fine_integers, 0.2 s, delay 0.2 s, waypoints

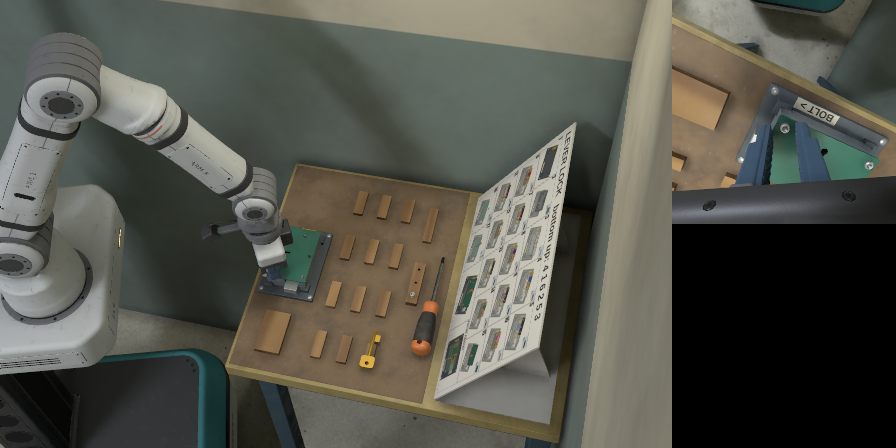R 462 3 56, -1 0 -100, -23 97 0, 20. Base. Camera 645 -918 1544, -4 56 -83, 100 -6 -8
46249,336,5641,3579,-31152,-52,1953,0,0,0

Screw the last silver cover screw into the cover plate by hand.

50905,-856,6488,13229,-28435,-18,1953,37,0,2
